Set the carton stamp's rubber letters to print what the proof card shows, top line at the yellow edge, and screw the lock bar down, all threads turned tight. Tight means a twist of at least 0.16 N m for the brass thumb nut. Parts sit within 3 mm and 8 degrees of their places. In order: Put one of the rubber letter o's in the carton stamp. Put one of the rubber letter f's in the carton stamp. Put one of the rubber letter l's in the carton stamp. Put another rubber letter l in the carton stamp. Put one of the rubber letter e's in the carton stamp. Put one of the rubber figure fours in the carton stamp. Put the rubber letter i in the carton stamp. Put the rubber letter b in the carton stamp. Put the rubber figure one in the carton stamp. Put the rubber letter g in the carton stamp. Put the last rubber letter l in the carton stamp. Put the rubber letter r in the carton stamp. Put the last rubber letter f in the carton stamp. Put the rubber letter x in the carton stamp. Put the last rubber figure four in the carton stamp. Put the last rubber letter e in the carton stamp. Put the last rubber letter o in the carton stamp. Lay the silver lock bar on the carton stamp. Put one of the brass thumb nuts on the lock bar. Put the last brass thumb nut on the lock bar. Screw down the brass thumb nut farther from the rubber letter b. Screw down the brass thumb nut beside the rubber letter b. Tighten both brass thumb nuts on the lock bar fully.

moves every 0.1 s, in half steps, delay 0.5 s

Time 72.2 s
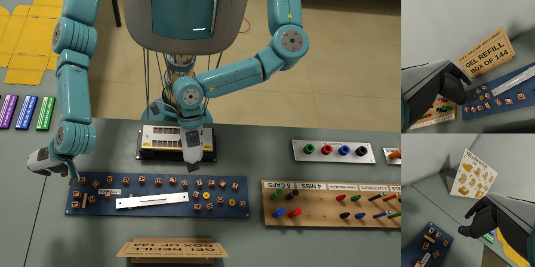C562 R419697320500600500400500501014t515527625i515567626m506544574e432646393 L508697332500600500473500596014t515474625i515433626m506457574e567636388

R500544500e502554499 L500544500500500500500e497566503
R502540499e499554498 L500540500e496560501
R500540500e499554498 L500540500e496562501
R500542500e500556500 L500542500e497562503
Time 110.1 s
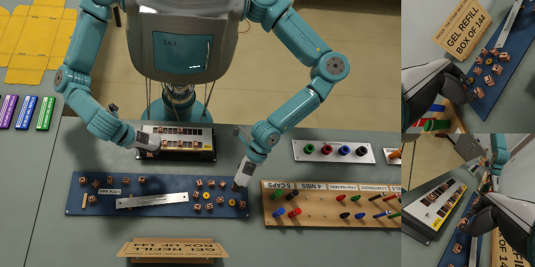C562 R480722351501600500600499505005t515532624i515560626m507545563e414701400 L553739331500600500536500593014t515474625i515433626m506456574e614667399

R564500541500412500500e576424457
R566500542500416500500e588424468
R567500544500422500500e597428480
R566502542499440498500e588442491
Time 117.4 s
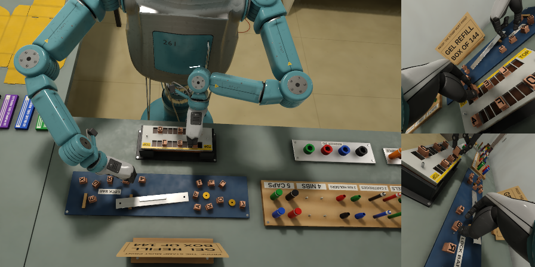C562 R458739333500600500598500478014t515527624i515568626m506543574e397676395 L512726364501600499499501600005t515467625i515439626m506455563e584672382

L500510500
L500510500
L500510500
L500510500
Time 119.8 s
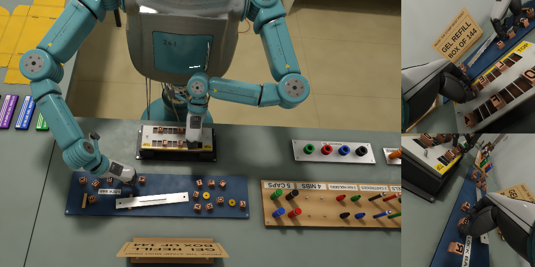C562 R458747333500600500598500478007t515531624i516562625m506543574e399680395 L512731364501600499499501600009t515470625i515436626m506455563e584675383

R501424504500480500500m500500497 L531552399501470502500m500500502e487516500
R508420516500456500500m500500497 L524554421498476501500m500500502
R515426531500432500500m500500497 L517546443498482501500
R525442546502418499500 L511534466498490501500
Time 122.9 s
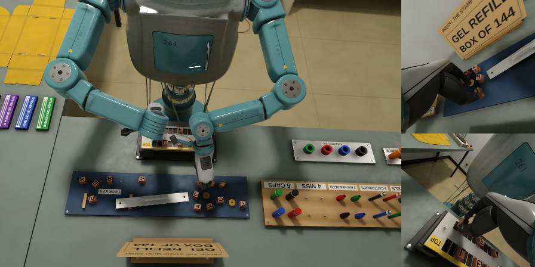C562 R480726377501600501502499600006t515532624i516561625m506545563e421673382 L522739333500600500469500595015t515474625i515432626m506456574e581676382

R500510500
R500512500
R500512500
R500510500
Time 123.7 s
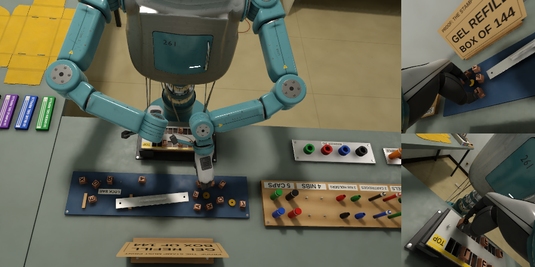C562 R480730377502600501502499600006t515532624i516561625m506545563e421676382 L522739333500600500469500595015t515474625i515432626m506456574e581676382

hold
R500500500t501503499i501496499 L498508501
R500502500t499500500i500499500 L498516501500498500500
Rt500499500i500501500 L498526501
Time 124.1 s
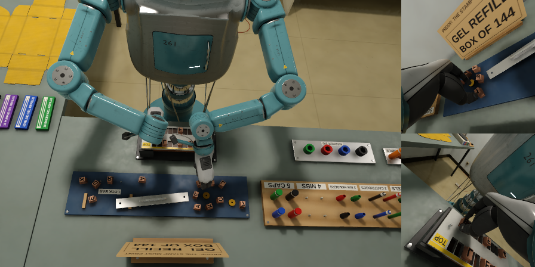C562 R480732377502600501502499600006t515532624i516561625m506545563e421677383 L522739333500600500469500595015t515474625i515432626m506456574e581676382

Rt500499500i500502500 L500530500t500496500i500505500
R500498500t500498500i500503500 L500526500t500494500i500507500
R500492500t500501500i500499500 L500520500t500494500i500507500
R498484501t500497500i499503500m500500501 Lt500495500i501508500
R498476501500502500500m500500502 L500504500t500499499i501504499
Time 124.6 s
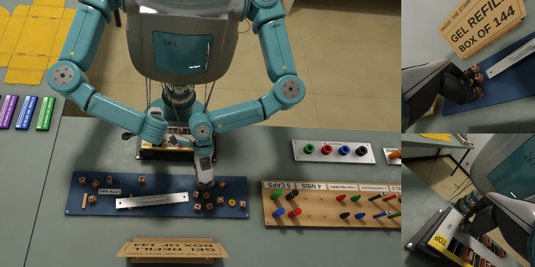C562 R480733377502600501502499600006t515531624i516561625m506545563e421677383 L521741333500600500469500595015t515474625i515432626m506456574e581677382

R494466494500506500500i499504500m500497504e490474495 Lt500496499i501506498m500500499
R486460486500514500500t500498500i500502500m500499506e480474499 L500500500t501491497i501509496m500500497
R473472474500538500500m500500504e459484511 L500486500i501508497
R463490462500566500500m500500503e436496523 L500470500500502500500t501490497m500500497
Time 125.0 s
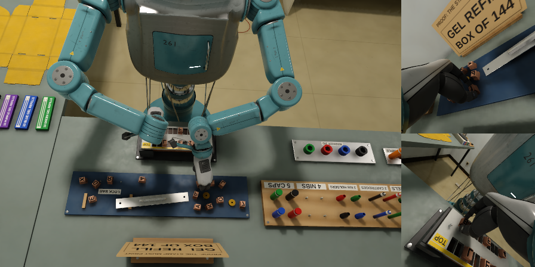C562 R481732377502600501502499600009t515530624i516563625m506545563e421676383 L521746333500600500469500595007t515469625i515438626m506456575e580680383

R457498458500586500500m500500502e423500534 L498446501500516500500t501491498m500500497e521464494
R457500458500594500500m500500502e418500543 L499432504500534500500i501508498m500500497e539452496
R460500459500598500500m500500502e418498549 L499432509500562500500e560448506
R460502461500598500500m500500502e422498554 L497446516500588500500m500500497e573454518
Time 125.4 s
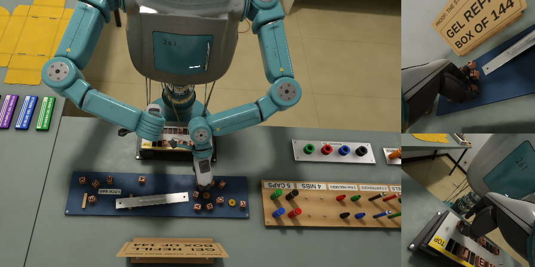C562 R479725376502600501507499600012t515527624i515567625m507543567e419672382 L521747333500600500469500595006t515469625i516440626m507456574e580680383

R460504459500598500500m500500502e429494558 L496454523500600500500e575454524
R460506459500598500500m500500502e436492557 L494460530500604500500e562456524
R460508461500596500500m500500502e445490554 L492470537501602502500m500500497e548460521
R460510461500594500500e454488549 L492478541501600502500e530458512
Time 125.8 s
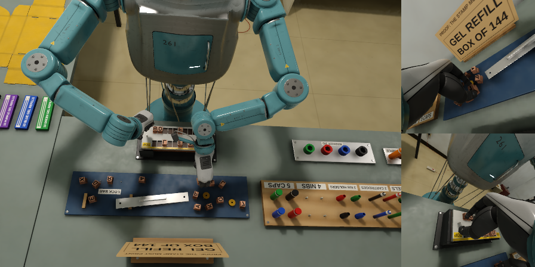C562 R471724367502600500559499580013t514527624i515567625m507543570e404672389 L521736333500600500480500598005t515468624i516440625m507456570e584674382

R464510464500590500500m499501501 L491486539501594502500e515466505
R469510467500584500500 L492492537501586502500m500499498
R469512467500582500500 L491496539503586501500
R466516465500588500500 L490498544502592499500
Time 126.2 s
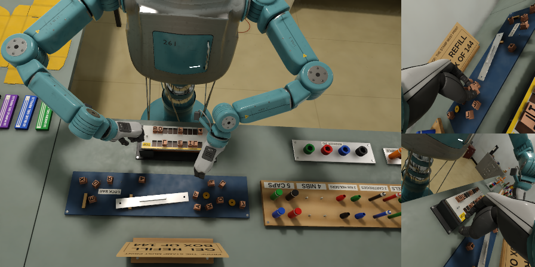C562 R462725359501600499598499521013t514527624i515567625m507543572e389671400 L520726338501600500546500589005t515468624i515440626m507456567e598664387

R464518464499594498500 L489500546500600500500
R463520462499596498500 L488502549501604502500
R462520461500598500500 L489502551501604502500e441518472
R462522461500600500500 L489500551500604500500e431506470
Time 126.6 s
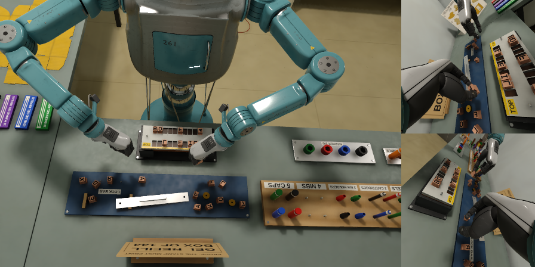C562 R455727351500600499591500458013t514527624i515567625m506543574e381668409 L519723346500600499592500540005t515468624i515440626m507456564e602658388

R462522461498600501500 L490500548500604500500e426502472
R463524462498598501500 L488502549502604499500e420502474
R465522464500586500500 L490502548502598499500e424500479
R468520469501564502500 L490502544499584498500e437492485
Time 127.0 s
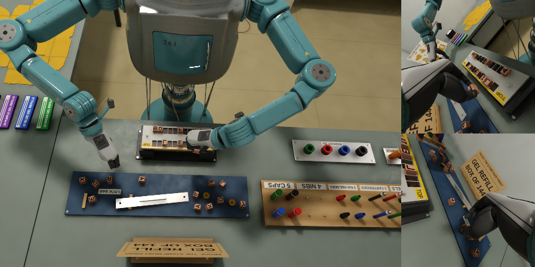C562 R447731344500600500546500411014t514527624i515567625m506544574e380671411 L516723356499600500596501472006t515468624i515440626m507455563e597664386

R473516474501542502500 L491504539499566498500e452490490
R481512482501522502500 L492508537500542500500e473496495
R487508488 L496512529500520500500
R494504494500502500500 L498512518
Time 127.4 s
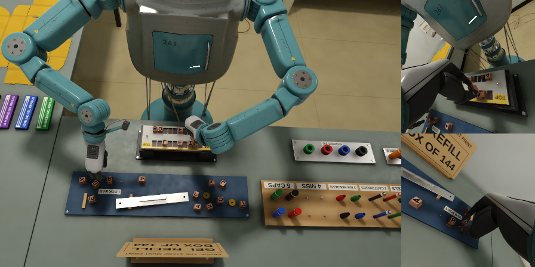C562 R439735336501600499477500403014t515527624i515567625m506544574e387678405 L514723366499600501550502414006t515468624i515440626m507455563e582665380

L498510507
L499506503
hold
L500500500
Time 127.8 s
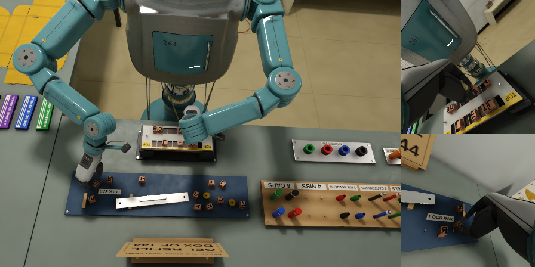C562 R434739330500600500446500416014t515527624i515567625m506544574e393681401 L512723375500600502503502400006t515468624i515440626m507455563e572664378

hold
hold
hold
L500502500
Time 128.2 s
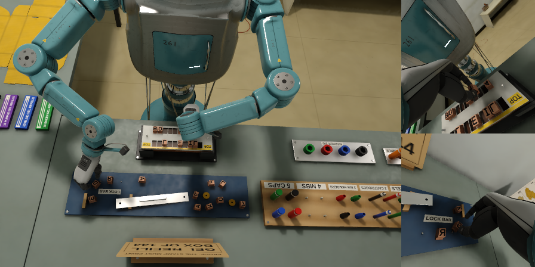C562 R433739329500600500445500417014t515527624i515567625m506544574e393681400 L512726377500600501501501400006t515468624i515440626m507455563e572665378

L499504498497498503500
L499508498
L500510500499498503500
L500512500
L500512500
L500512500
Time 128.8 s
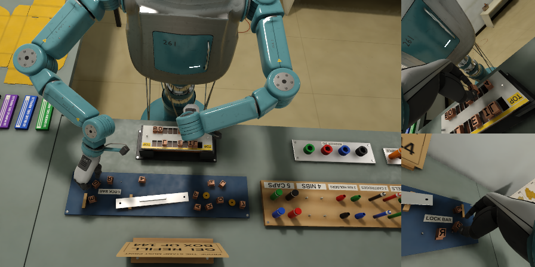C562 R433739329500600500445500417014t515527624i515567625m506544574e393681400 L512726377500600501501501400006t515468624i515440626m507455563e572665378

L500512500
L500512500
L500512500
L500512500
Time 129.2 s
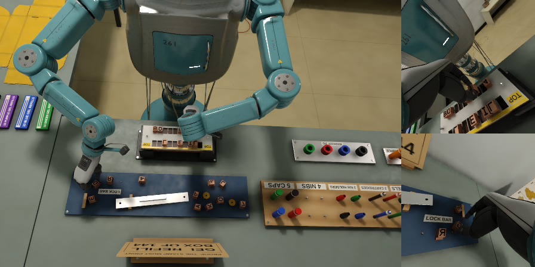C562 R433739329500600500445500417014t515527624i515567625m506544574e393681401 L512728377498600500502500400006t515468624i515440626m507455563e573667378

L500510500
L500508500
hold
hold
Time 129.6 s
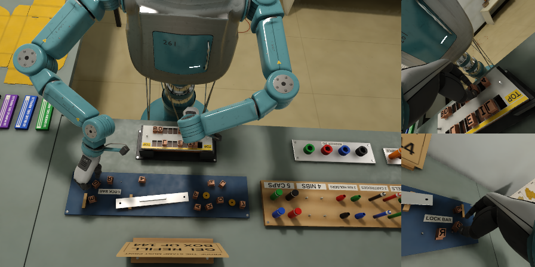C562 R433739329500600500445500417014t515527624i515567625m506544574e393681401 L512730377498600500502500400006t515468624i515440626m507455563e572668378

hold
R503508501 Lt501495499i501505499
R503516501 L500500500t500499500i500501500
R501526502 Lt500501500i500499500
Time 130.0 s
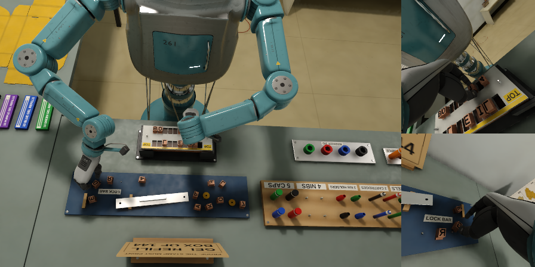C562 R433739329500600500445500417014t515527624i515567625m506544574e393681400 L512732377498600500502500400006t515468624i515440626m507455563e572669379

R500530500t501502500i500498500 Lt500501500i500499500
R500528500t501504500i500496500 L500498500t500502500i500498500
R500520500i500496500 L500494500t500499500i500501500
Rt500504500i500495500 L500484500t500503500i499497500
Rt500503500i500495500 L502476499t500504499i499495499m500500503
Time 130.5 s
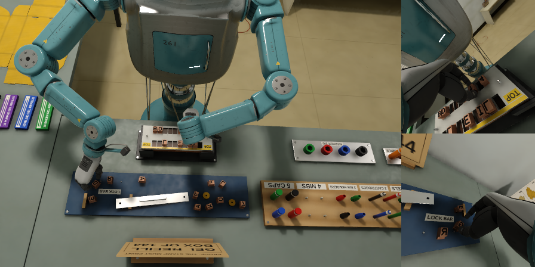C562 R433741329500600500445500417014t515527624i515567625m506544574e394682401 L512732377498600500502500400007t515469625i515439626m507455563e572669379

R500500500t500503500i500495500 L505466492500496500500i500495499m500501507e508476497
R500498500t500501500i500498500 L509460484500488500500t500502500m500501504
R500488500t501505498i501495498m500500499 L521472469500464500500m500503505
R500472500500498500500t500507498i501493497m501500497 L532490454502438499500m499501505
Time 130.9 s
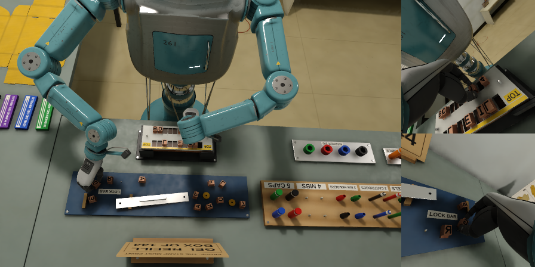C562 R433747330500600500445500417008t515530624i516564625m506544574e395684401 L512732377498600500502500400009t515470625i515438626m507455563e572669379

R502446499 L538498446502420499500e573498518
R506422504500494500500t500508498i501493498m500500497e483464495 L537500444500412500500m500499503e577494523
R524408519500484500500m500500497e482458496 L537502444499408498500e577494530
R546410534498472501500m500500497 L537502444500408500500m500499501e574496533
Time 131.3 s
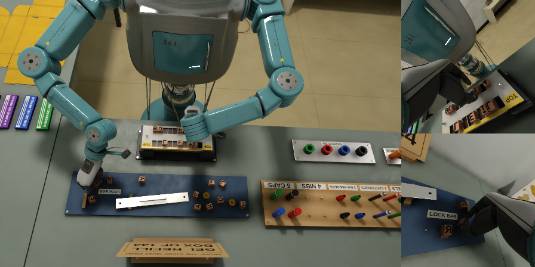C562 R433746330500600500445500417007t515531625i515561626m506544574e395684401 L513724375498600500509500400015t515474624i515433625m507456569e574665378

R572438552499466503500t501508498m500500497 L538508446500408500500e568498535
R591468563501466502500 L538512446500408500500e562496537
R600490570500466500500m500500497 L538518446500408500500e553492534
R601498572500466500500 L536522447500408500500
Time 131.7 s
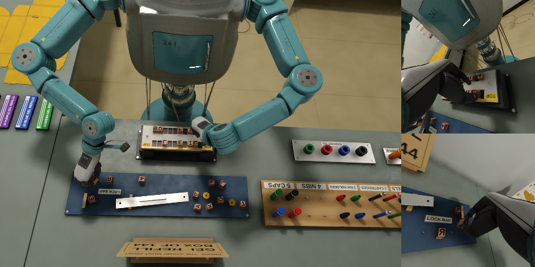C562 R434733330500600500448500415005t515532624i516560625m506544571e392680401 L521724364499600500563500422015t515474625i515432625m506457573e588664382

R599502573500466500500 L534524447500406500500
R595502568502466499500m500500497 L533528450500408500500
R583502557502474499500 L530532455500414500500
R566504548500482500500e541512477 L526532461498420501500e506508506
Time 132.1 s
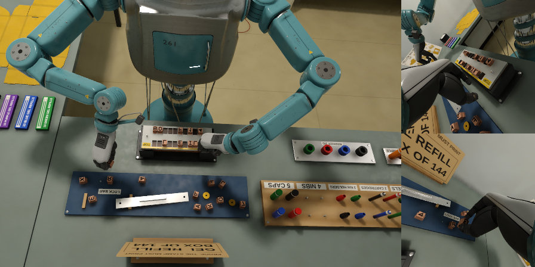C562 R450722342499600499470499405005t515532624i516560625m506544567e391675400 L529726352500600500598500479015t515474625i515432625m506456574e602663389

R549508535500488500500 L523530464498436501500
R532512524 L521528469498452501500
R517514513 L515522476500472500500
R508512505 L509516484500488500500
